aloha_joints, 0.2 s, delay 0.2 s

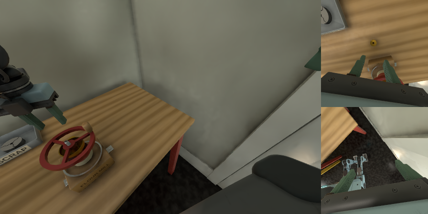R joints 56 131 11 112 -40 104 -156, 299 -399 344, 0 0 -100, 0 -100 0, 110. L joints 140 40 -94 93 -77 96 54, 547 217 143, -1 0 -100, 1 -100 0, 49. Torso joints 303. Base. Camera 223 -30 410, 69 -26 -68, -35 -93 0
[2.440, 0.706, -1.632, 1.631, -1.339, 1.682, 0.942, 0.45, 0.976, 2.281, 0.192, 1.947, -0.690, 1.821, -2.722, 1.00, 0.303, 0.000, 0.000, 0.000]

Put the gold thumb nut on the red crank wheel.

[2.339, 0.714, -1.702, 1.610, -1.431, 1.549, 1.318, 0.40, 0.977, 2.282, 0.193, 1.945, -0.689, 1.823, -2.723, 1.00, 0.303, 0.000, 0.000, 0.000]
